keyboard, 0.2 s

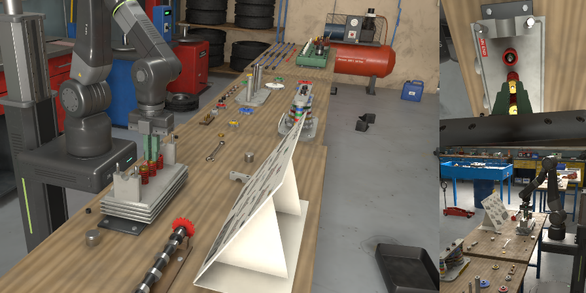R -159 462 989, 0 100 0, 96 0 -28, 10. Base. Camera 1400, 2 40 92, 100 -5 0

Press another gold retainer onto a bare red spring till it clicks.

> a1 r5
